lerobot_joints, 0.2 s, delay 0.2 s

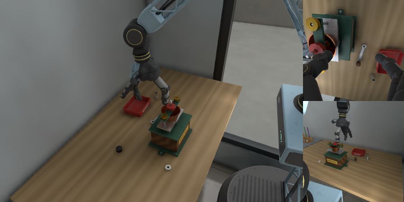R joints 1 29 14 103 -5 57 21, 662 110 196, -14 2 -99, 98 -11 -15, 99, tips 0 -60 176, 30 125 157, 0 62 178, -30 124 157. Torso joints 481. Camera 365 763 767, 32 -70 -63, -93 -37 -6
{"j1.pos": 1.4, "j2.pos": 28.8, "j3.pos": 13.9, "j4.pos": 102.9, "j5.pos": -4.7, "j6.pos": 57.0, "j7.pos": 20.5, "grip.pos": 65, "thumb_x.pos": 0.0, "thumb_y.pos": -60.1, "thumb_z.pos": 176.2, "index_x.pos": 30.3, "index_y.pos": 124.5, "index_z.pos": 157.2, "middle_x.pos": 0.0, "middle_y.pos": 62.0, "middle_z.pos": 178.3, "ring_x.pos": -30.3, "ring_y.pos": 124.2, "ring_z.pos": 157.1, "t1.pos": 480.9}

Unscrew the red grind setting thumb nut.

{"j1.pos": -1.5, "j2.pos": 27.3, "j3.pos": 14.3, "j4.pos": 105.8, "j5.pos": -4.2, "j6.pos": 55.0, "j7.pos": 24.5, "grip.pos": 67, "thumb_x.pos": 0.0, "thumb_y.pos": -63.0, "thumb_z.pos": 175.9, "index_x.pos": 30.3, "index_y.pos": 123.9, "index_z.pos": 157.3, "middle_x.pos": 0.0, "middle_y.pos": 61.8, "middle_z.pos": 178.2, "ring_x.pos": -30.3, "ring_y.pos": 124.2, "ring_z.pos": 157.0, "t1.pos": 480.8}
